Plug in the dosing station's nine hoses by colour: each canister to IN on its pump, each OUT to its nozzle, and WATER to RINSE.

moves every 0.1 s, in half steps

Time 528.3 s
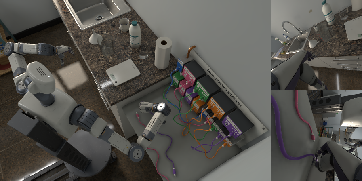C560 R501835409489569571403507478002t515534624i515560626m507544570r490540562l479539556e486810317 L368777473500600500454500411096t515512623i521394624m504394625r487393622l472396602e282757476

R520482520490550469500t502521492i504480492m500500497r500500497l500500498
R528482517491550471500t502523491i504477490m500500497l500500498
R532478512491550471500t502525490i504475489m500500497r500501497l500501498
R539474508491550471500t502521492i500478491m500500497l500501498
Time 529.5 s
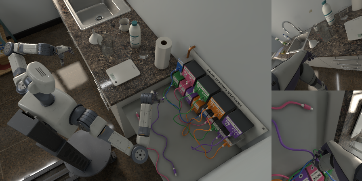C560 R532815406582556511450562560002t517535624i516560626m507545563r490543556l478542551e493794313 L368777473500600500454500411096t515512623i521394624m504394625r487393622l472396602e282757476

R585478504495532485500i501489496
R590500519495516490500e529466537
R588522528494506495500t500514495i502486495e518502546
R582548528490500493500t501516494i503484494
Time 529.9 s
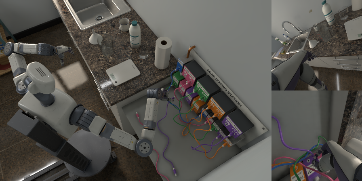C560 R550813408587549496465568564002t517535624i516560625m507545563r490543556l478542551e499787320 L368777473500600500454500411096t515512623i521394624m504394625r487393622l472396602e282757476

R574568523485498489500t500519493i503482493
R566578519481498488500t501521492i504479492
R559574515482498490500t501523491i504477491
R546562514485498492500t501524490i504475489
